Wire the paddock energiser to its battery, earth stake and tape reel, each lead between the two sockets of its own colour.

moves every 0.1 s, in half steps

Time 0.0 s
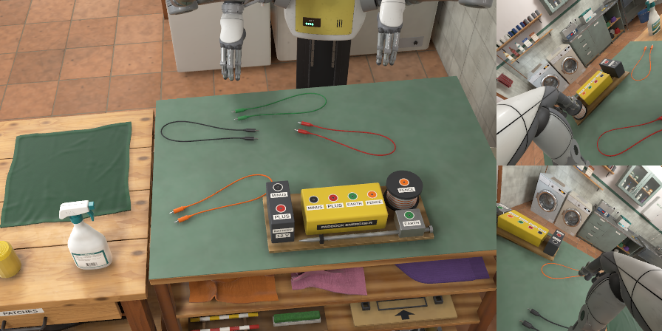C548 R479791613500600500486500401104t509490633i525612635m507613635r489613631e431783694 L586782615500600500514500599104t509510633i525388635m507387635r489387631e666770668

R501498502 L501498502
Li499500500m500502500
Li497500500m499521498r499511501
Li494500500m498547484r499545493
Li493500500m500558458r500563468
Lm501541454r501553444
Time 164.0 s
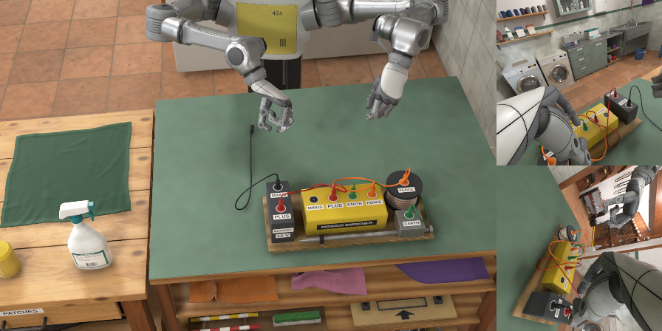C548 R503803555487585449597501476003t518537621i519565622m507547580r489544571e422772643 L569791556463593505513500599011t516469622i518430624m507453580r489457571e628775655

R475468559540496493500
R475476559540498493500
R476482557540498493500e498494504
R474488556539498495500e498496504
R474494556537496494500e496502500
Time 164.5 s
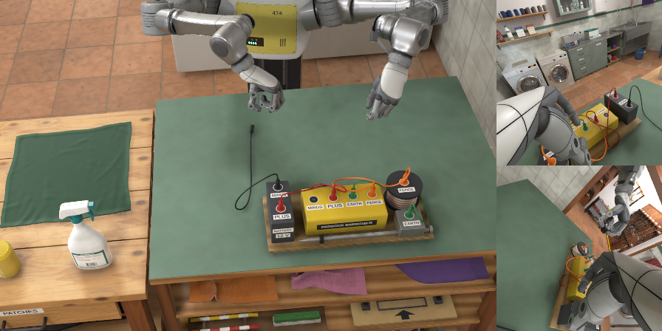C548 R498799570493598479598503480007t517534622i518568623m507547580r489544572e419769646 L569791556463593505513500599011t516469622i518430624m507453580r489457571e628775655

R474498556538496492500
R472502555540498493500
R472506555539498495500
R474514556539498495500
R474522556540498493500
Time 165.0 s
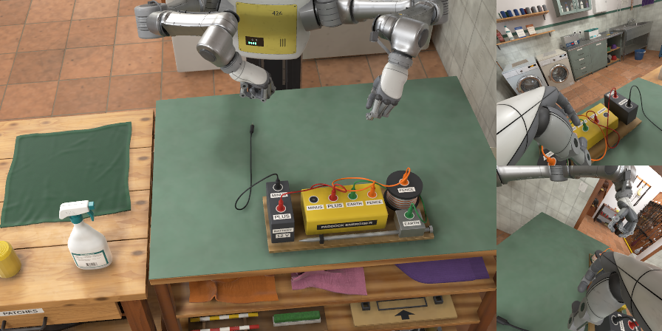C548 R492800586499599512599503484007t517534622i518568623m507547580r489544572e414772646 L569791556463593505513500599011t516469622i518430624m507453580r489457571e628775655

R475532553540498493500
R475542548540498493500e482536492
R479556543539498495500
R482568536539498495500
R485582526538496492500
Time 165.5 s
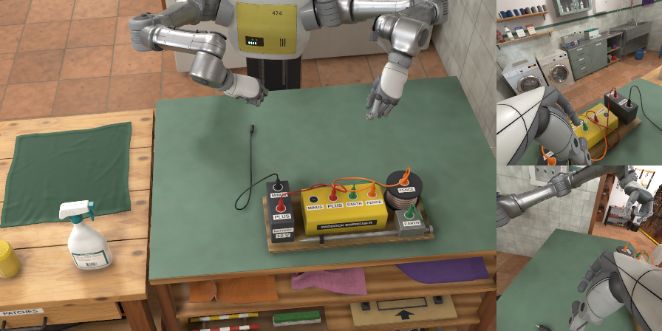C548 R487813598504590544599502487007t517534622i518568623m507547580r489544572e408781645 L569791556463593505513500599011t516469622i518430624m507453580r489457571e628775655

R488592519536496492500e501574477
R491598516530498496500e502570481
R492600514522498499500e499570487
R493594512512500498500e496560489
R495584511e493550495
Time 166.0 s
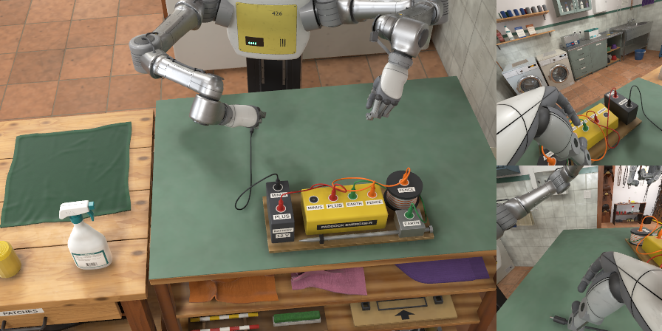C548 R486838602507579561599500489007t517534622i518568623m507547580r489544572e406798641 L569791556463593505513500599011t516469622i518430624m507453580r489457571e628775655

R496570509e495538496
R497554507
R498532506
hold
hold
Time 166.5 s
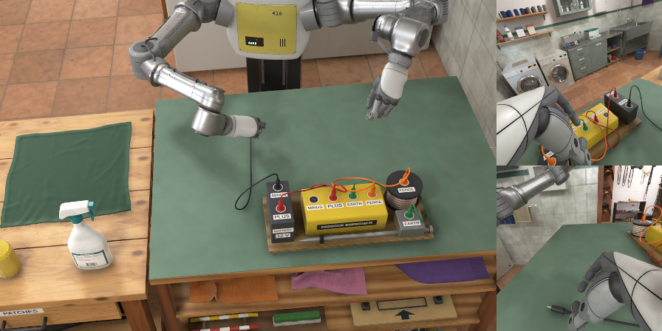C548 R485848603506579561599500489007t517534622i518568623m507547580r489544572e404805641 L569791556463593505513500599011t516469622i518430624m507453580r489457571e628775655

hold
hold
R501514524t500498500i500502500
R504532547500498500500t500497500
R503544558
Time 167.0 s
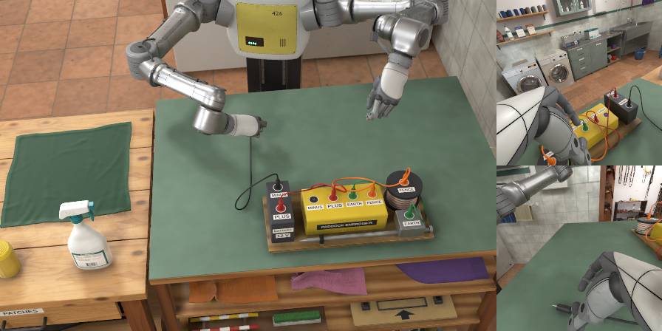C548 R486852608506579561600500490010t517532622i518570623m507547580r489544572e401806642 L569791556463593505513500599011t516469622i518430624m507453580r489457571e628775655

R503546554t500499500e476522511
R501548538e487520505
R499544522e496520500
R499534508
R498524504
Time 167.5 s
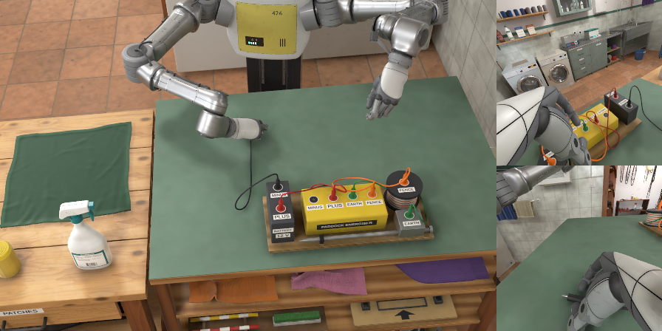C548 R487863615506579561600500490011t517531622i518570623m507547580r489544572e397810644 L569791556463593505513500599011t516469622i518430624m507453580r489457571e628775655

R498514504
hold
Rt500501500i500499500
Rt500504500i500496500
hold
Ri500496501
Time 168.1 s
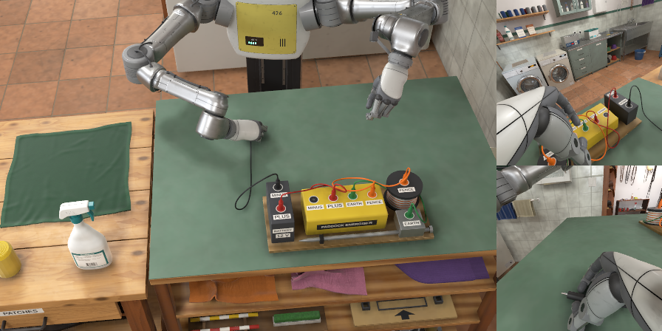C548 R487864615506579561599500490007t517534622i518567623m507547580r489544572e397812644 L569791556463593505513500599011t516469622i518430624m507453580r489457571e628775655

Rt500504501i500496501
Ri501495500
Rt501504500i501495500
Rt500501500i500499500
Rt501508497i501493496m500500499r500500498
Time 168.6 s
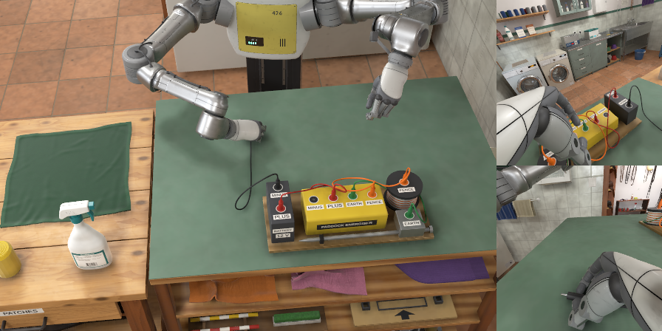C548 R487864615506579561600500490001t518537622i519563624m507547580r489544572e397812644 L569791556463593505513500599011t516469622i518430624m507453580r489457571e628775655

Rt501515494i502486492m500500496r500500497
Rt502520492i504481489r500500497
Rt501514495i502487493m500500496r500500497
Rt500508498i501492497m500500497r500500497
Rt500508498m500500497r500500497
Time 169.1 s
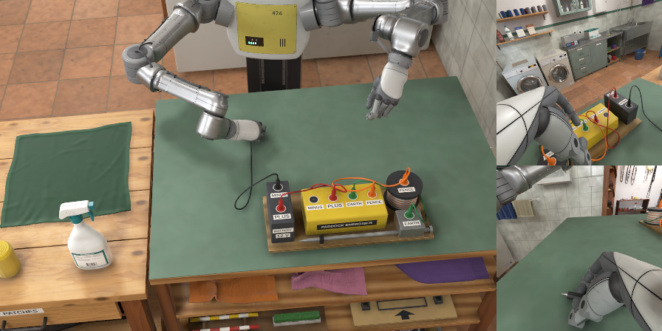C548 R487864615506579561600500490000t518539622i519562623m507547575r489544567e397812644 L569791556463593505513500599011t516469622i518430624m507453580r489457571e628775655

Rt501508498m500500497r500500497
Rt501510496i502490495m500500497r500501497
Rt501512495i502488494m500500497r500501497
R499498502t501515494i503485492m500500497r500501497
R499484502t501510497i502490496m500500497r500501497
